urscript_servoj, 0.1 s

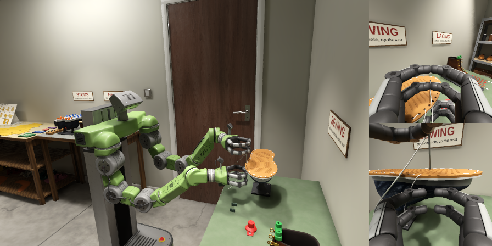R joints -7 4 63 62 30 -47 89, 759 -66 946, 95 31 0, 31 -95 0, 12, tips 18 -14 131, 18 14 130, -18 14 130, -18 -14 130. L joints -13 39 41 63 50 -67 90, 755 -71 1076, 78 -63 0, -63 -78 0, 0, tips 19 5 131, 18 -6 131, -18 -6 131, -18 7 131. Torso joints 396. Base. Camera 890 -1037 1444, -40 89 -24, 92 40 -5
servoj([-0.1224, 0.0715, 1.1066, 1.0757, 0.5164, -0.8169, 1.5497]) # right
rq_move(230) # right
set_thumb([0.018, -0.014, 0.131]) # right
set_index([0.018, 0.014, 0.130]) # right
set_middle([-0.018, 0.014, 0.130]) # right
set_ring([-0.018, -0.014, 0.130]) # right
servoj([-0.2280, 0.6721, 0.7240, 1.0966, 0.8674, -1.1678, 1.5692]) # left
rq_move(255) # left
set_thumb([0.019, 0.005, 0.131]) # left
set_index([0.018, -0.006, 0.131]) # left
set_middle([-0.018, -0.006, 0.131]) # left
set_ring([-0.018, 0.007, 0.131]) # left
set_torso([0.396])
set_base([0.000, 0.000, 0.0000])

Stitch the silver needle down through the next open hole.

set_middle([-0.018, 0.013, 0.130]) # right
set_ring([-0.018, -0.013, 0.130]) # right
set_thumb([0.019, 0.000, 0.129]) # left
set_index([0.018, 0.002, 0.127]) # left
set_middle([-0.018, -0.001, 0.128]) # left
set_ring([-0.018, 0.001, 0.128]) # left
